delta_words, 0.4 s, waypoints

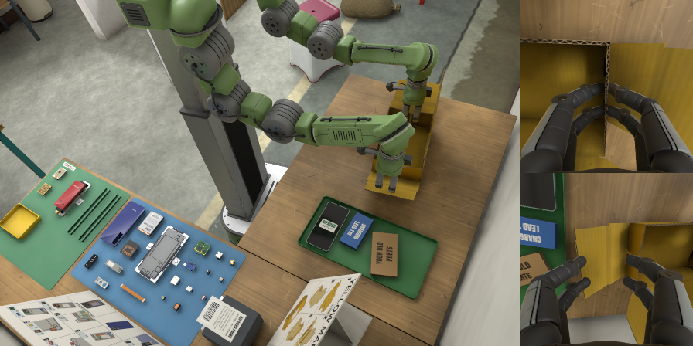R 203 1005 670, 7 98 17, 37 -18 91, 55, tips 18 -36 147, 18 36 147, -18 33 146, -18 -33 146. L 334 1086 959, 1 100 0, 38 0 93, 0, tips 18 7 146, 18 -8 144, -18 -7 142, -18 7 142. Base. Camera 1128, -14 80 58, 98 17 0

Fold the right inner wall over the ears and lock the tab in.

R left 25 down 13 near 89 tipaway 13 tipright 5 close 1t500500500i500500500m500501500r500498500 L down 5 near 1 tipaway 0 open 1t500489495i500509496m500512494r500488495 B500500500
